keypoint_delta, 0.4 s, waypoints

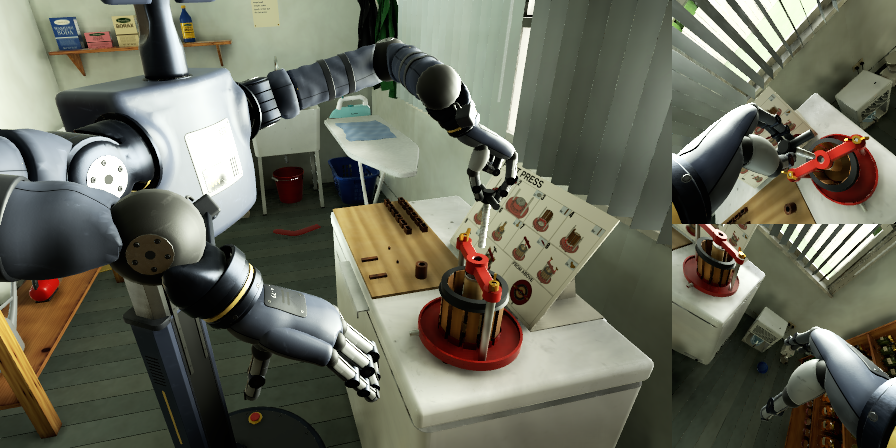R -44 341 302, 0 100 0, 99 0 16, 96, tips 15 -12 123, 21 106 124, 4 106 125, -13 107 122, -28 104 102. L 272 316 702, 0 100 0, -100 0 -1, 16, tips 15 -30 124, 24 -60 125, 7 -62 125, -10 -42 56, -22 -42 51. Base. Camera 667, -2 46 89, 100 5 0

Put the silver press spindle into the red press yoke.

R500500499 L499501497515501501486501501t503479493i498509497m499510496r500500500l501501501 B500500500
